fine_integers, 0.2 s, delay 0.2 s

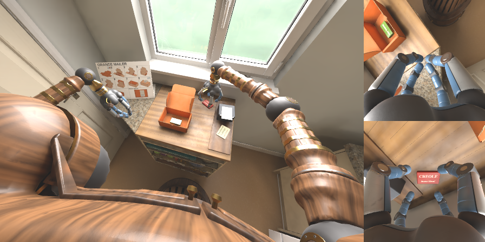R 807 15 91, 0 0 -100, 98 21 0, 97, tips 0 -58 179, 58 0 179, 0 58 179, -58 0 179. L 446 499 180, 0 -42 -91, -100 -8 4, 15, tips 0 18 179, 17 0 179, 0 -17 179, -17 0 179. Base. Camera 104 25 816, 52 16 -84, 30 -96 0
80682,1508,9099,19781,24389,-1,9682,0,-5837,17861,5845,-9,17864,10,5804,17907,-5833,-13,17891,44586,49887,18006,20612,-18803,4155,1525,0,1780,17892,1733,3,17883,-24,-1705,17880,-1748,26,17892,0,0,0

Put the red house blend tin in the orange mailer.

82269,1535,6171,19885,24303,-20,9711,0,-5858,17866,5801,-7,17910,10,5835,17913,-5787,-45,17896,44570,49859,18025,20612,-18803,4155,1538,0,1766,17888,1786,44,17900,-24,-1743,17899,-1794,45,17910,-2,14,4
